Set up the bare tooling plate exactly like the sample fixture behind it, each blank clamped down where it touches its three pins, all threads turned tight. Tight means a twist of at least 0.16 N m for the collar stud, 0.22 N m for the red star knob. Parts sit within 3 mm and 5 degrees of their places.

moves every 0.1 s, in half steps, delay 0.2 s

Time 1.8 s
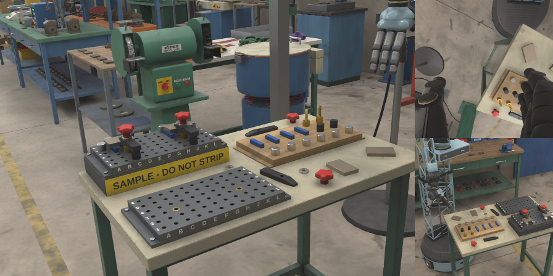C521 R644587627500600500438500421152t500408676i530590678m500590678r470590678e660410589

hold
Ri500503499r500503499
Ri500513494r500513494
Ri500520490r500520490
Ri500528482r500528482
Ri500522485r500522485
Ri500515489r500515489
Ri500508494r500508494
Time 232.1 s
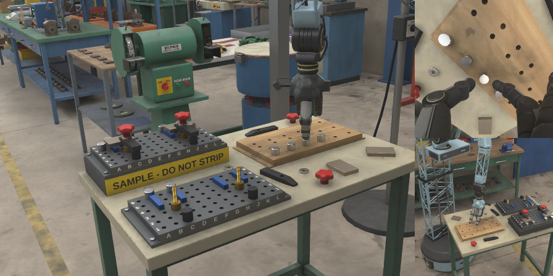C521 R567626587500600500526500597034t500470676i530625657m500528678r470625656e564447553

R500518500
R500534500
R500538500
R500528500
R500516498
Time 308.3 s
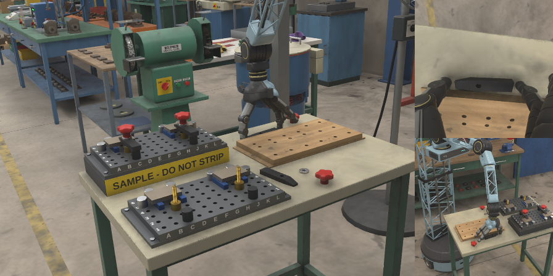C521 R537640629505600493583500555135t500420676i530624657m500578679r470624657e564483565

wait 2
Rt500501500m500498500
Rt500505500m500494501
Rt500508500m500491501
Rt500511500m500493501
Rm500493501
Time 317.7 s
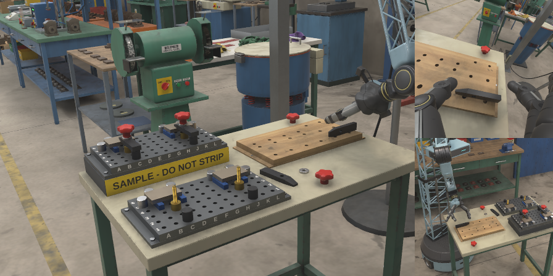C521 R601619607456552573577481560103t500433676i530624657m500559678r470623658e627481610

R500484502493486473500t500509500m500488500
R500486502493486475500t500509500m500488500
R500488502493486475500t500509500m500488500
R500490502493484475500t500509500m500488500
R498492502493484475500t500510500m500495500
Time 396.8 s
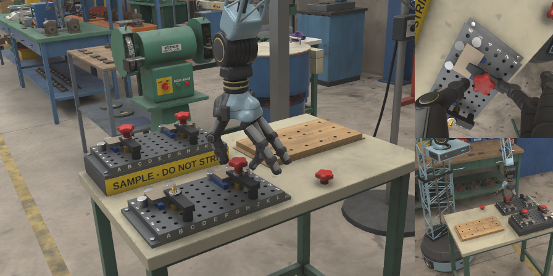C521 R511618518500600500587500452057t500459676i530617663m500539678r470615665e547451468

R500498502502412500500i500502498r500502498e500484530
R500498502500406500500i500504496
R502500502500404500500
R500500500500402500500
R500498500500400500500
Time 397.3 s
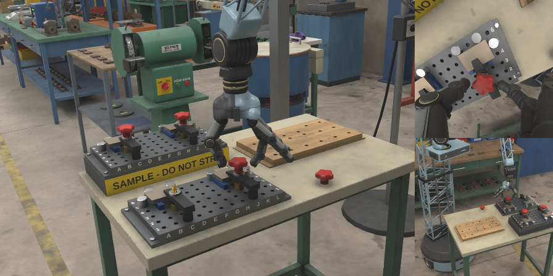C521 R511618518500600500600500505057t500459676i530621660m500539678r470624657e547448474

R500498500500396498500i500503497
R500500500500392498500
R500500500500390500500
R500500500498390500500
R502498500498390500500i500503497
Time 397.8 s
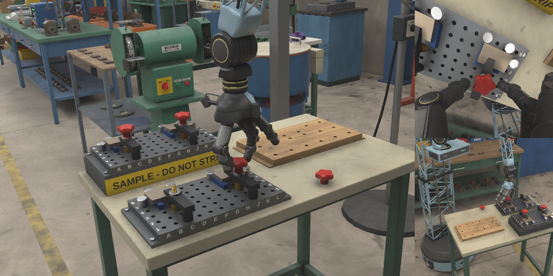C521 R511618518500600501555499584057t500459676i530621660m500539678r470624657e547444487

R502498500500390500500
R500498500500390500500
R500500500500390500500i500503497
R500500502500390500500
R502500500500390500500i500503497
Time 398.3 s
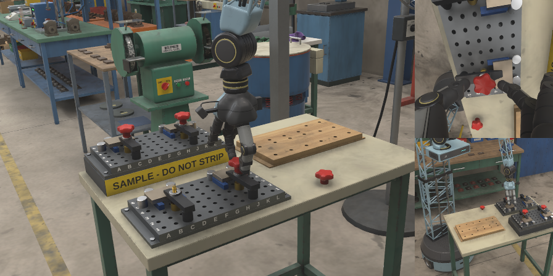C521 R511618517500600500458500591057t500459676i530620661m500539678r470624657e549441501

R502500500500390498500i500503497
R502500500500390498500i500503497
R500500500500390500500i500503497
R500500500498390500500i500503497
R500498502500390500500i500504496
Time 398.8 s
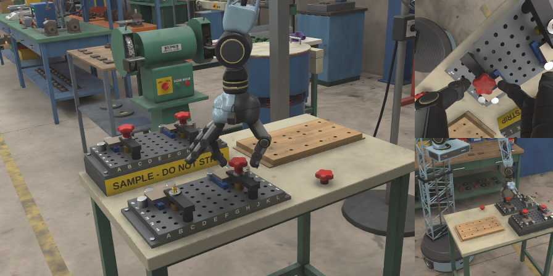C521 R511618518500600501401500512057t500459676i530617663m500539678r470624657e551440512

R500500502500390500500
R500500500500390500500i500506495
R502500500500390498500
R502498502500390500500
R500500502500390500500i500505496
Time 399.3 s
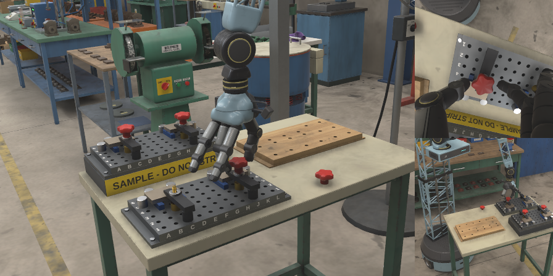C521 R511618517500600500438500422057t500459676i530616665m500539678r470624657e553441524

R500500500500390500500i500505496
R500500500500390500500i500505496
R500500500500394500500i500505496
R500500500500398500500
R500500500498400500500
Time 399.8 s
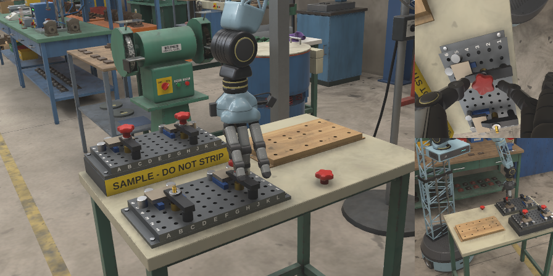C521 R511618518500600500534500406057t500459676i530622660m500539678r470624657e557445539

R502500500498402500500i500502498
R502500502500404500500
R500500498500406500500
R500502498500412500500
R500500500500442500500
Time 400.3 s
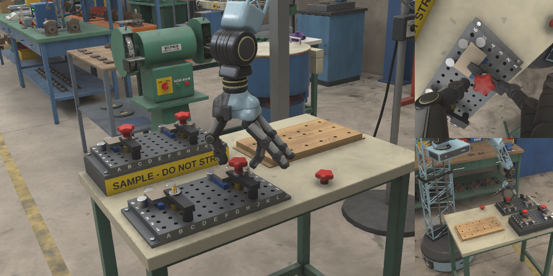C521 R511618518500600500592500462057t500459676i530623659m500539678r470624657e562450552

hold
hold
hold
Rt500501500i500502498m500498500
R500500502500500500500t500505500m500495500
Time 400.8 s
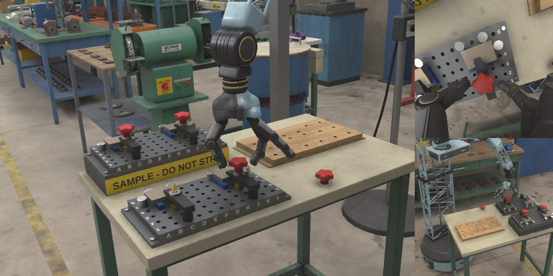C521 R511618517500600500599500512057t500459676i530623659m500539678r470624657e564453556

Rm500495500
Rt500505500m500495500
Rt500505500m500495500
Rt500505500m500495500
Rt500501500m500499500
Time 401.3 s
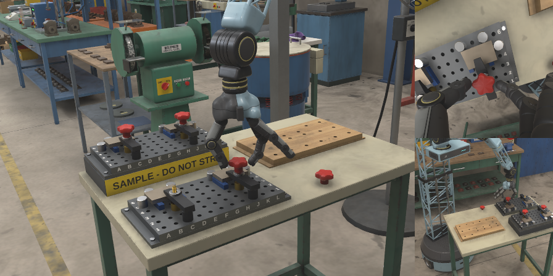C521 R511618518500600500599500512049t500463676i530622659m500535678r470624657e564453556

Rt500504499i500501499m500494498r500498502
Rt500508498i500498502m500487496r500495505
Rt500511497i500494505m500482495r500493506
R502500500500504500500t500511497i500492507r500492506
R502498500500532500500t500512497i500491507m500483495r500492506
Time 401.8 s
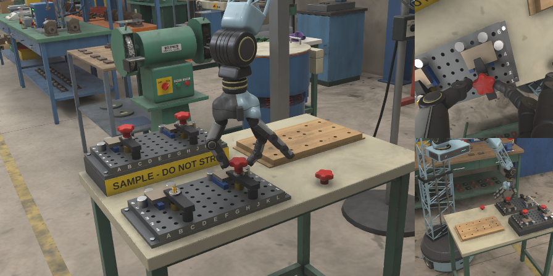C521 R511618518500600500599500512042t500465676i530621660m500531678r470623658e564453556

R500498500500566500500i500493505r500492506
R500500498500586500500i500495504r500492505
R500498500500592500500r500492505
R500498500500594500500r500492505
R500500500500598500500r500492505
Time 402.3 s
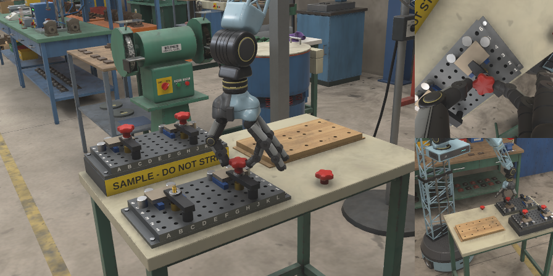C521 R511618518500600500594500465041t500466676i530610669m500530678r470609669e562451552

R502498500500600500500r500492505
R500498500500602500500
R500500498500604500500
R500498498500608500500
R502498500500610500500
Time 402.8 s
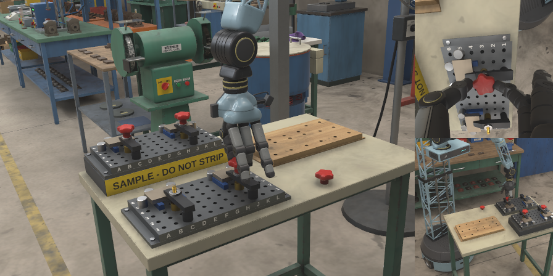C521 R511618518500600500530500405041t500466676i530606671m500530678r470599675e557445540

R502500500500612498500
R500498500500612498500
R500498500500612500500
R500500498500610500500
R500498498500610500500
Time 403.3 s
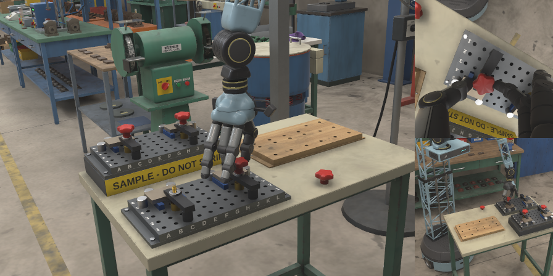C521 R511618518500600500435500424041t500466676i530606671m500530678r470599675e554442526

R500498500500612500500
R500500500500612500500
R500498498500610500500
R500498498500610500500
R500500500500612500500
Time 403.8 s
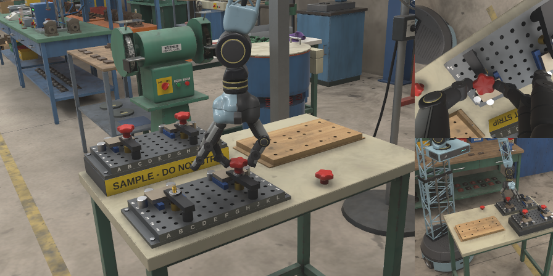C521 R511618518500600500401500516040t500466676i530606671m500530678r470599675e551441514

R500500500500612500500
R500498500500610500500
R500498500500610500500
R500500500500612500500
R500500500500612500500
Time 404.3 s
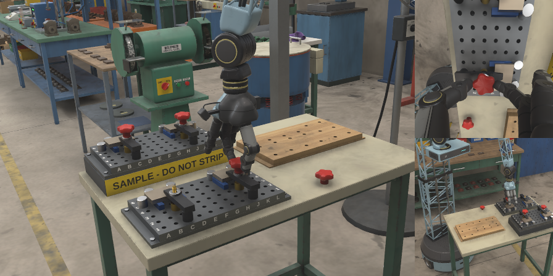C521 R511618518500600500462500592041t500466676i530606671m500530678r470599675e549441503

R500498500502610500500
R500500500500610500500
R502500500500610500500
R502498500500610500500
R502500500500608500500
